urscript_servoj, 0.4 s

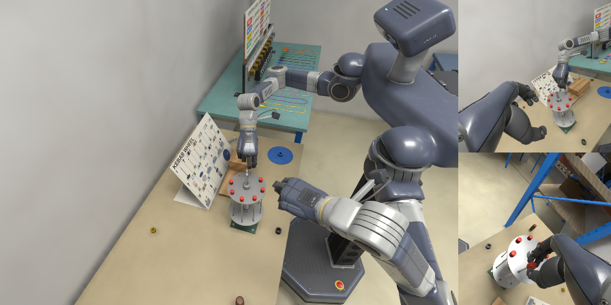R joints 34 79 -83 95 99 -64 -34, 433 -3 1043, 0 3 -100, 0 100 3, 7, tips 15 34 124, 23 57 125, 6 56 125, -10 43 56, -22 42 51. L joints 90 71 -40 108 120 -97 -4, 333 292 1236, 0 -42 -91, -79 55 -25, 50, tips 14 -14 124, 24 -79 126, 6 -80 125, -10 -40 66, -21 -39 60. Torso joints 645. Base. Camera 460 648 1753, 6 -71 -71, -100 -5 -4
servoj([0.5935, 1.3741, -1.4564, 1.6627, 1.7364, -1.1132, -0.5856]) # right
rq_move(236) # right
set_thumb([0.015, 0.034, 0.124]) # right
set_index([0.023, 0.057, 0.125]) # right
set_middle([0.006, 0.056, 0.125]) # right
set_ring([-0.010, 0.043, 0.056]) # right
set_little([-0.022, 0.042, 0.051]) # right
servoj([1.5643, 1.2415, -0.7026, 1.8869, 2.1005, -1.6847, -0.0695]) # left
rq_move(121) # left
set_thumb([0.014, -0.014, 0.124]) # left
set_index([0.024, -0.079, 0.126]) # left
set_middle([0.006, -0.080, 0.125]) # left
set_ring([-0.010, -0.040, 0.066]) # left
set_little([-0.021, -0.039, 0.060]) # left
set_torso([0.645])
set_base([0.000, 0.000, 0.0000])

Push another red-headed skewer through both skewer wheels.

servoj([0.5973, 1.3505, -1.4753, 1.6605, 1.7154, -1.0982, -0.5977]) # right
rq_move(255) # right
set_thumb([0.017, 0.049, 0.119]) # right
set_index([0.022, 0.047, 0.122]) # right
set_middle([0.006, 0.050, 0.122]) # right
set_little([-0.021, 0.041, 0.052]) # right
rq_move(122) # left
set_thumb([0.015, -0.014, 0.124]) # left
set_index([0.024, -0.080, 0.125]) # left
set_little([-0.021, -0.039, 0.059]) # left
set_base([0.000, 0.000, 0.0003])
